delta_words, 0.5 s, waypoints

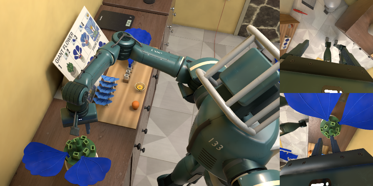R -154 932 579, 1 100 0, -97 1 -23, 26. L 13 944 219, 0 100 0, -21 0 98, 110. Base. Camera 1242, 4 78 63, 100 -5 0

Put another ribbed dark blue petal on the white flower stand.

R right 37 up 6 away 135 cw 49 L away 1 tipaway 0 B500500500
